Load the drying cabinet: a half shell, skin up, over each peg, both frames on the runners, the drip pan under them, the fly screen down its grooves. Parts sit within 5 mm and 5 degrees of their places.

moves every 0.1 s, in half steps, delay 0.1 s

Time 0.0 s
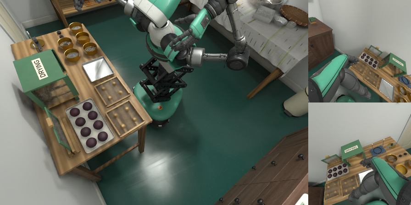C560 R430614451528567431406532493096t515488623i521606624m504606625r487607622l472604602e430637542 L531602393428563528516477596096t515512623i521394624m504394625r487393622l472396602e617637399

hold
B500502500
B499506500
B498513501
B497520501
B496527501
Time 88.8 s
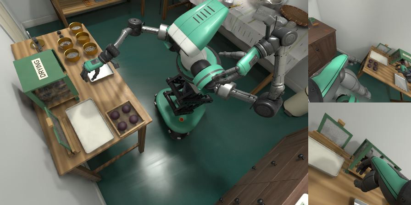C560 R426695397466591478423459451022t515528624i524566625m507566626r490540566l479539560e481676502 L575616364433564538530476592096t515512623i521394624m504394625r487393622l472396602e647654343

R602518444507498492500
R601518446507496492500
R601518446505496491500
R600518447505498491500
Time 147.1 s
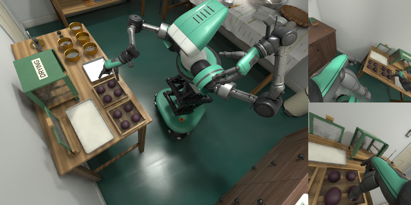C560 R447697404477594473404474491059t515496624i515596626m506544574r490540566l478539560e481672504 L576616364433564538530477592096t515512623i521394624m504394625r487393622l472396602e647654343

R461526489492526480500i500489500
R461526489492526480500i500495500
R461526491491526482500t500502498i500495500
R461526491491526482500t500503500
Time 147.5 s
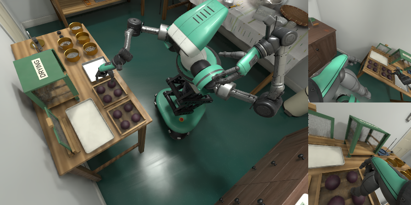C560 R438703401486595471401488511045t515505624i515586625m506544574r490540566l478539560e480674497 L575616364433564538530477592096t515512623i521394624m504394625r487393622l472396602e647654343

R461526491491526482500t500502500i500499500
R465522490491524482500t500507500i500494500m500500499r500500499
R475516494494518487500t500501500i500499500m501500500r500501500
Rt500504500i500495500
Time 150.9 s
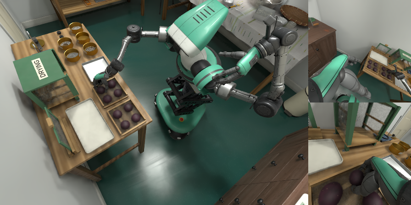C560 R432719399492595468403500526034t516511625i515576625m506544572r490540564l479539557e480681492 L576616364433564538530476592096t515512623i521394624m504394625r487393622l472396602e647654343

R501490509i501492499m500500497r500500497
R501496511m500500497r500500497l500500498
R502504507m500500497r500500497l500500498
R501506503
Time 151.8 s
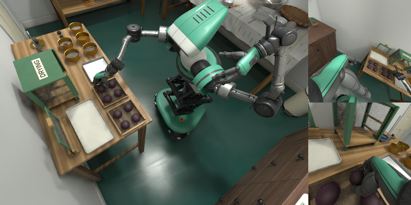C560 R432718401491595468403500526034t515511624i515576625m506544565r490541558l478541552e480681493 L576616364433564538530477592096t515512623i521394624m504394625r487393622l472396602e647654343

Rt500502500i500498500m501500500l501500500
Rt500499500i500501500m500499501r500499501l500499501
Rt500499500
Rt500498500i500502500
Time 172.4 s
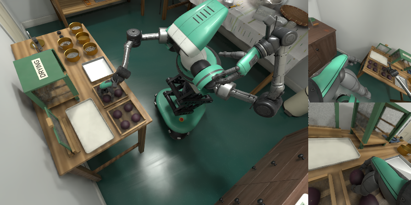C560 R444718383495595468402500517033t517512625i515576625m506544564r490542557l478541552e481680480 L575616364433564538530476592096t515512623i521394624m504394625r487393622l472396602e647654343

hold
Rt500506499i500494499
Rt500502500i500498500
Rt500499500i500501500
Rt500499500i500502500
Rt500498500i500502500
Rt500498500i500502500
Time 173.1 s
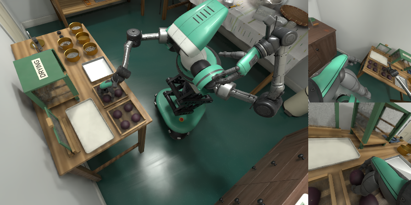C560 R444718383495595468402500517036t516510625i515578625m506544564r490542557l478541552e481680480 L575616364433564538530476592096t515512623i521394624m504394625r487393622l472396602e647654343

Rt500498500
Rt499500500i500504500m500499504r500498503l500499502
R500496500t499502500i500503500m500500506r500497504l500500503
R500476500m500500506r500497504l500499503
R503454499m500500506r500500505
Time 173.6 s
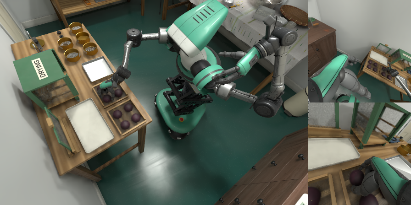C560 R444716384494595468402500517037t515511625i515582625m506544570r490539561l478540555e481680480 L575616364433564538530476592096t515512623i521394624m504394625r487393622l472396602e647654343

R508438488500502500500l500500502
R520440473m500500503r500501503l500500502
R538460445500504500500r500500502
R554484421500508500500l500500502
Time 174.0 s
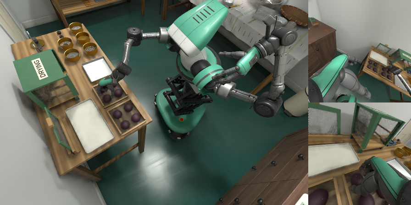C560 R449706376494595468402500519037t515511625i515582625m506544574r490540565l478540557e483674474 L575615364433564538530477592096t515512623i521394624m504394625r487393622l472396602e647654343

R561498407500510500500r500500501
R561500409499508502500l501500501
R554502423499506502500l501499501
R544500439500506500500e541480434
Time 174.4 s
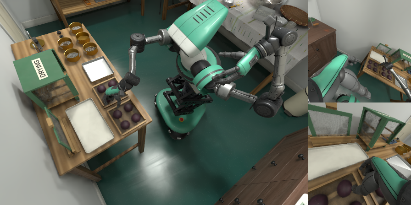C560 R459706361492595468403500524037t515511625i515582625m506544574r490540566l479540559e490673455 L576616364433564538530476592096t515512623i521394624m504394625r487393622l472396602e647654343

R525498464e528478461
hold
R500500500
hold
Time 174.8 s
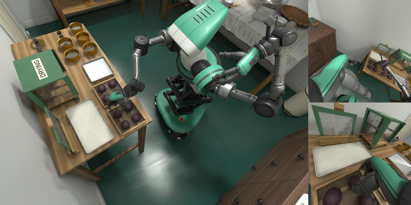C560 R462706356492595469404500526037t515511625i515582625m506544574r490540566l479539559e494670450 L576616364433564538530476592096t515512623i521394624m504394625r487393622l472396602e647654343

hold
R503518499t500498500i500502500
R504536499
R506548500
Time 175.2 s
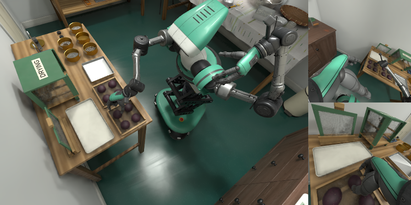C560 R463710356492595469403500526039t515510625i515583625m506544574r490540566l479539559e494671450 L576616364433564538530477592096t515512623i521394624m504394625r487393622l472396602e647654343

R504546501
R504544501
R502536501
R500522500
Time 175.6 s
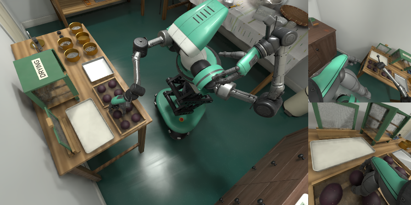C560 R464718356492595469403500526039t515509625i515584625m506544574r490540566l479539559e493675451 L575616364433564538530476592096t515512623i521394624m504394625r487393622l472396602e647654343

hold
hold
Rt499500500i500501500
hold
Rt499505500i500495500
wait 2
Ri500495500
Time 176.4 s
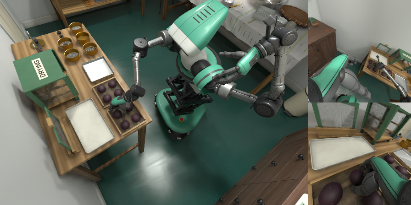C560 R464719356492594468403500526036t516511625i515581626m506544574r490540566l479539559e493676451 L576616364433564538530477592096t515512623i521394624m504394625r487393622l472396602e647654343

Ri500495500
hold
Ri500495500
Rt500504500i500495500
Ri500495500
Rt500505500
Rt499500500i499498500
Rt500504499i500496499
Rt499507499i500492499m500500497r500500497l500500497
Rt500508499
R500502500m500500497r500500497l501500497
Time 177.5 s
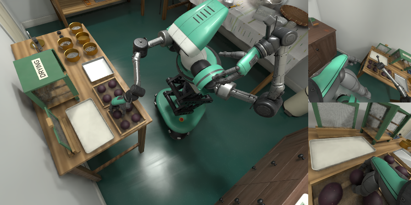C560 R463719356491594468403500526033t516513624i515578625m506544571r490540563l479539557e493676451 L576616364433564538530477592096t515512623i521394624m504394625r487393622l472396602e647654343

R499494502t500508500i501492499m500500497r500500497l501501498
R497490503
R492490506m500500497r500500497l500500498
R492496506m500500497r500500497l500500498
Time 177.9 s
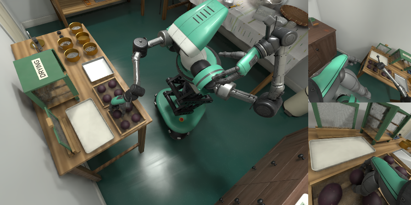C560 R463718357492595469403500526033t515513624i516577625m506544569r490540561l479540555e493675451 L575616364433564538530476592096t515512623i521394624m504394625r487393622l472396602e647654343

R496504505
R499506502m500500497r500501498l500501498
R500504500
hold
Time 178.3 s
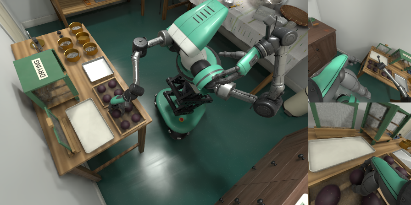C560 R462718357492595469403500526033t515513625i516577625m506544564r490541558l479541552e492675452 L576616364433564538530477592096t515512623i521394624m504394625r487393622l472396602e647654343

Rm500501499r499501499
hold
Rt500506500i500494500
Rt500502500i500498500m500499500r501500500
Rt500499500i500501500
Rt500499500i500501500
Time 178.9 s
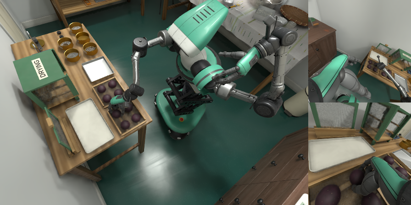C560 R462718357492595469403500526034t515512625i515578625m506544564r491541558l479541552e492675452 L575616364433564538530476592096t515512623i521394624m504394625r487393622l472396602e647654343

Rt500498500i500502500
Rt500498500i500502500
hold
Rt500500499i500502500m500500504r499499502l500499502
R500496500t500501500m500500506
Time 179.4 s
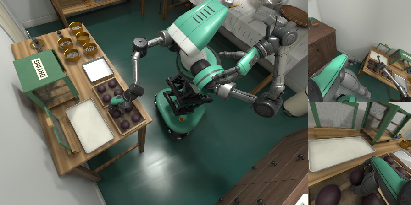C560 R462718357492595469403500526037t515510624i515581625m506543565r491541558l479541552e492675452 L575616364433564538530476592096t515512623i521394624m504394625r487393622l472396602e647654343

R500476500m500500506r499499506l500499505
R503454499i500501500m500500506
R513438487500494500500r500500504
R525440469500486500500m500500503r500500502l500500502
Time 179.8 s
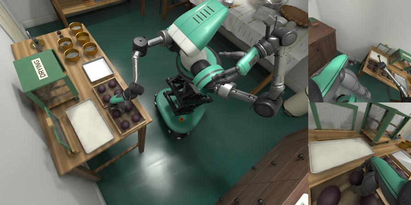C560 R462713357492595469403500526037t515511625i515582625m506543572r490540563l478539557e493672451 L575616364433564538530476592096t515512623i521394624m504394625r487393622l472396602e647654343

R545460443500476500500r500500502
R559484427500470500500r500500502l500500502
R559500427500470500500l501500501
R546502440499474502500
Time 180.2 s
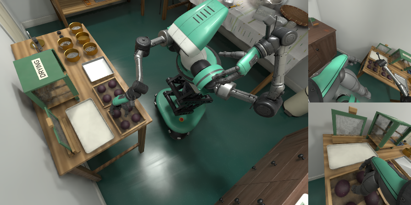C560 R472706346497595468400500509037t515511625i515582625m506543574r490540566l478539559e500670443 L576616364433564538530476592096t515512623i521394624m504394625r487393622l472396602e647654343

R526500467
R510500489
R500500500498500499500
hold
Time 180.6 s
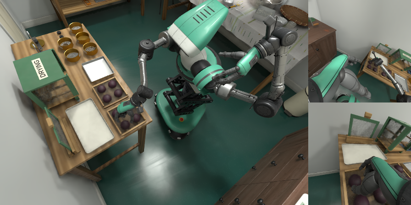C560 R477706340500595468400500501037t515511625i515582625m506543574r490540566l479539559e502670441 L575616364433564538530477592096t515512623i521394624m504394625r487393622l472396602e647654343

hold
R499518502t500498500i500502500
R499536502
R499548502
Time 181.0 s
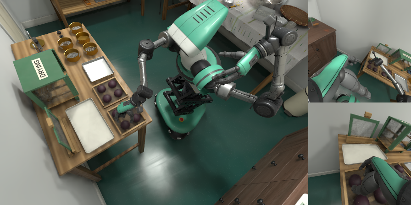C560 R477709340500595467400500501038t515510625i515583625m506543574r490540566l479539559e501671441 L576616364433564538530477592096t515512623i521394624m504394625r487393622l472396602e647654343

R499544502
R499542502
R500536500
R500522500
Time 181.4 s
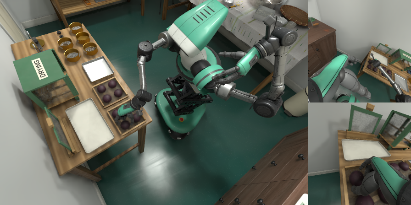C560 R476717340500594467400500501039t515509625i515584625m506543574r490540566l479539559e501675442 L575616364433564538530476592096t515512623i521394624m504394625r487393622l472396602e647654343

hold
hold
hold
hold
Rt499505500i499495500
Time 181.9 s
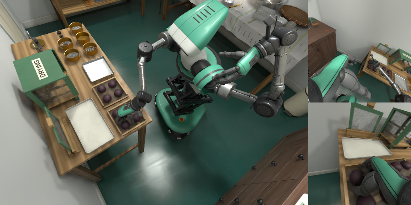C560 R476719340500594467400500501037t516510625i515582625m506543574r490540566l479539559e500675442 L576616364433564538530477592096t515512623i521394624m504394625r487393622l472396602e647654343

hold
Ri500495500
Ri500495500
Ri500495500
Rt499504500i500495500
Ri500495500
Ri500495500
Rt499504500i500495500
Rt499501500i500498500
Rt500506499i501494499m500500499r500500499l500500499
Rt500508499i501492499m500500497r500500497l500500497
R500502500t500509499
R498494499i500492499m500500497r500500497
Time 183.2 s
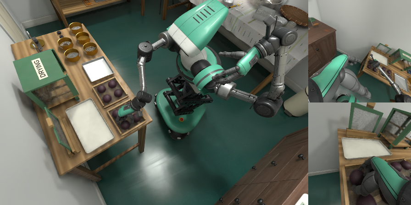C560 R476719340500594467400500501033t516512624i515577625m506543572r490540564l479539557e500675442 L576616364433564538530477592096t515512623i521394624m504394625r487393622l472396602e647654343

R494490500m500500497r500500497l501501498
R487490502
R487498502m500500497r500500497l501501498
R491504501m500500497r500500497l500500498
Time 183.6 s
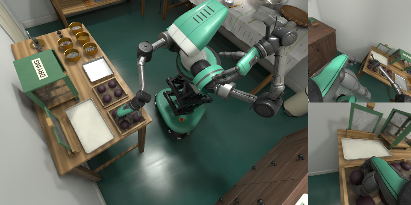C560 R475718340500595467400500501033t515512624i515576625m506543569r490540561l479540555e500675442 L576616364433564538530476592096t515512623i521394624m504394625r487393622l472396602e647654343

R497506501
Rm500501498r500501498l500501498
hold
R500500500
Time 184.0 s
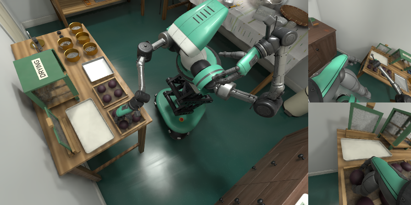C560 R474719340500594467400500501033t515512624i515576625m506544565r490542558l479542552e500675442 L575616364433564538530476592096t515512623i521394624m504394625r487393622l472396602e647654343

Rm500500499r500502499
Rt500506500i501494500r500501499
Rt500502500i500498500r499500500
Rt500499500i500501500m500500501r500499501
Rt500499500i500501500m500500501
Rt500498500i500502500
Rt500498500i500503500
